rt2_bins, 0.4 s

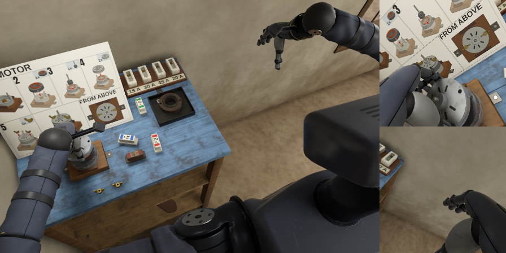R 543 -179 272, 0 0 -100, 100 0 0, 96, tips 15 -12 123, 21 106 124, 4 106 125, -13 107 122, -28 104 102. L 480 480 120, -1 1 -100, -99 -16 1, 82, tips 15 2 125, 20 -96 125, 4 -96 126, -13 -92 122, -28 -93 108. Base. Camera 16 292 844, 50 -20 -84, -32 -95 3

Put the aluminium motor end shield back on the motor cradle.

0 128 128 128 128 128 128 0 128 128 128 128 128 128 128 128 128 128 128 128 128 128 128 128 128 121 128 128 128 76 128 128 128 128 128 128 128 128 128 128 128 128 128 128 128 128 128 128
